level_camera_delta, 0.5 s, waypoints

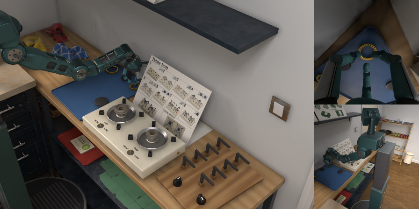R -133 1292 1807, 0 100 0, -47 0 -88, 31, tips 0 -25 153, 20 12 153, -20 12 153. Base. Camera 1343, 0 63 78, 100 0 0

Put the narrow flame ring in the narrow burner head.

R502502498500503500552t500476500i523513500m477513500 B500500500
